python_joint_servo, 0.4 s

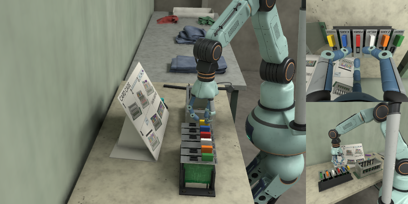R joints -50 19 95 -6 61 -7, 315 374 1068, -1 -1 -100, 50 86 -1, 31, tips 0 -23 147, 20 11 146, -20 12 146. Torso joints 284. Base. Camera 408 1546 1668, 7 -90 -42, -100 -8 1
arm.servo_j([-0.873, 0.337, 1.665, -0.106, 1.070, -0.122])
arm.gripper.move(0.031)
arm.move_thumb(0.000, -0.023, 0.147)
arm.move_index(0.020, 0.011, 0.146)
arm.move_middle(-0.020, 0.012, 0.146)
torso.move(0.284)
base.move(0.000, 0.000, 0.000)

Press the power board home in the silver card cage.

arm.servo_j([-0.879, 0.347, 1.676, -0.114, 1.046, -0.116])
arm.move_thumb(0.000, -0.024, 0.146)
arm.move_index(0.021, 0.011, 0.146)
